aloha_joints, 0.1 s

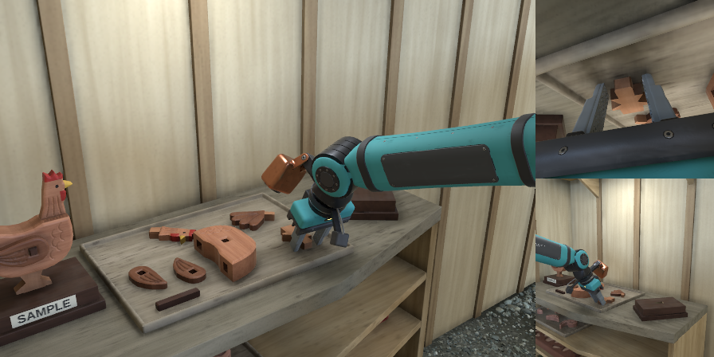R joints -28 -22 132 -12 42 22, 478 186 23, 49 10 -87, -22 98 -1, 42. Camera -454 515 565, 89 -24 -38, -26 -96 -1
[-0.488, -0.391, 2.301, -0.209, 0.734, 0.388, 0.39]

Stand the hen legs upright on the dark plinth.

[-0.488, -0.391, 2.302, -0.208, 0.735, 0.387, 0.02]
